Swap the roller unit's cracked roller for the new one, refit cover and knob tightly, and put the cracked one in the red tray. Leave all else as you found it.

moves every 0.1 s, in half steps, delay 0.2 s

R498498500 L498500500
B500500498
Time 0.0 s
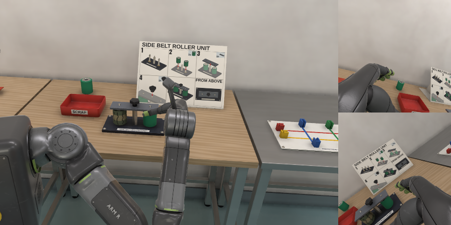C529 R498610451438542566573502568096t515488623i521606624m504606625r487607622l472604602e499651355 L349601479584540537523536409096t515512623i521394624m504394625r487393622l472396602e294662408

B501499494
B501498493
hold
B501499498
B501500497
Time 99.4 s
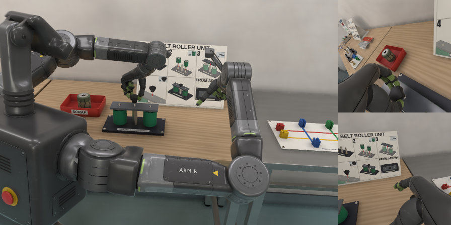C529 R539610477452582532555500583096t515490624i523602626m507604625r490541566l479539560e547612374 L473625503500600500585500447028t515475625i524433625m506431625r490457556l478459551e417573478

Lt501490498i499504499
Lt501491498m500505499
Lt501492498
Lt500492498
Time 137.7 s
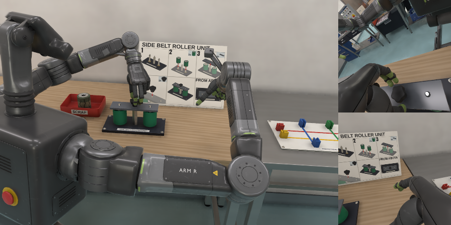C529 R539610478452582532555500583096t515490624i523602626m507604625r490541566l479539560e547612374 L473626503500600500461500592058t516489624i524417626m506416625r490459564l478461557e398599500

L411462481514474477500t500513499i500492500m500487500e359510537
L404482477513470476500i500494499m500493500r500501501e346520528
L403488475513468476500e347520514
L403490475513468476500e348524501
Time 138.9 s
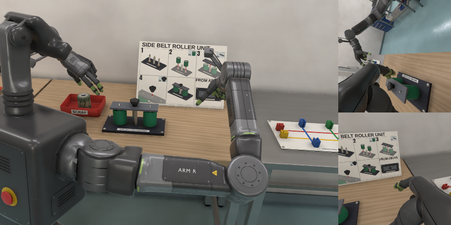C529 R539610477452582532555500583096t515490624i523602626m507604625r490541566l479539560e547612374 L427613494533587536420506560096t515511623i524396625m506396626r490460566l479461560e323606496

hold
L496498498
hold
hold
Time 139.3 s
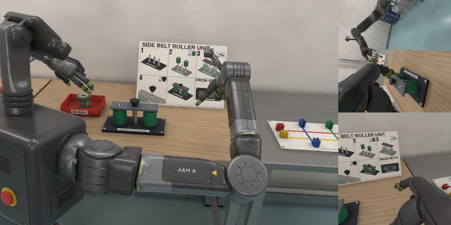C529 R539610477452582531555500583096t515490624i523602626m507604625r490541566l479539560e547612374 L422613493535585540417508555096t515511623i524396625m506396626r490460566l479461560e317606493

hold
hold
hold
hold
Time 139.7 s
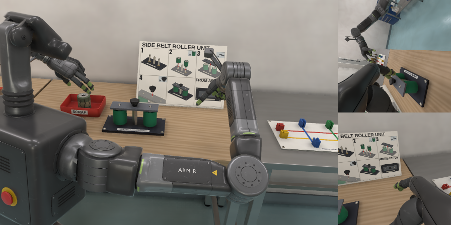C529 R539610478452582531555500583096t515490624i523602626m507604625r490541566l479539560e547612374 L422613493534585540417508555096t515511623i524396625m506396626r490460566l479461560e318606493

hold
hold
hold
hold
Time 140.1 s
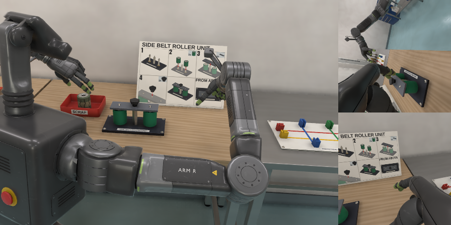C529 R539610478452582532555500583096t515490624i523602626m507604625r490541566l479539560e547612374 L422613493534585540417508555096t515511623i524396625m506396626r490460566l479461560e318606493

done
